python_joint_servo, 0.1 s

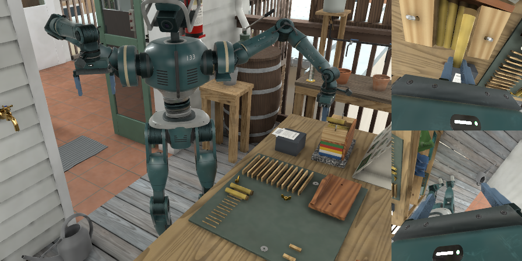R joints -10 128 33 112 -49 91 -143, 351 -299 444, 0 0 -100, 0 -100 0, 110. L joints 42 121 -83 90 -63 55 17, 149 679 178, 2 2 -100, 81 -58 0, 19. Torso joints 484. Base. Camera 1578 -11 920, -88 5 -47, 7 100 -3
right.servo_j([-0.178, 2.230, 0.569, 1.951, -0.849, 1.597, -2.499])
right.gripper.move(0.110)
left.servo_j([0.731, 2.112, -1.457, 1.574, -1.096, 0.953, 0.289])
left.gripper.move(0.019)
torso.move(0.484)
base.move(0.000, 0.000, 0.000)

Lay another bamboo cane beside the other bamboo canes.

right.servo_j([-0.177, 2.229, 0.568, 1.951, -0.850, 1.597, -2.499])
left.servo_j([0.727, 2.099, -1.474, 1.573, -1.101, 0.927, 0.294])
left.gripper.move(0.000)
